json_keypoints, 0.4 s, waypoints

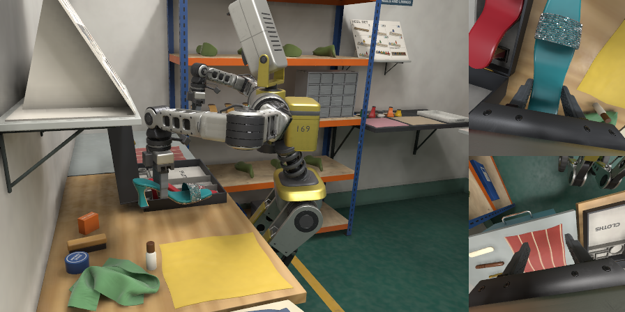R 336 -332 182, 9 3 -99, -30 95 1, 70. L 372 324 111, 1 0 -100, -46 89 -1, 54. Base. Camera 172 1336 531, -1 -95 -30, -100 0 2
{"right": {"points": [324.6, -336.2, 301.1, 349.2, -374.9, 181.5, 322.4, -289.1, 182.0]}, "left": {"points": [370.6, 324.0, 230.6, 354.7, 356.7, 110.4, 388.7, 290.8, 110.8]}, "base": [0.0, 0.0, 0.000]}

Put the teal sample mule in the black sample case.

{"right": {"points": [324.4, -336.3, 300.8, 349.1, -375.0, 181.2, 322.2, -289.2, 181.7]}, "left": {"points": [341.0, 224.2, 283.3, 328.4, 253.0, 163.1, 355.0, 194.7, 163.5]}, "base": [-0.1, 0.0, 0.000]}
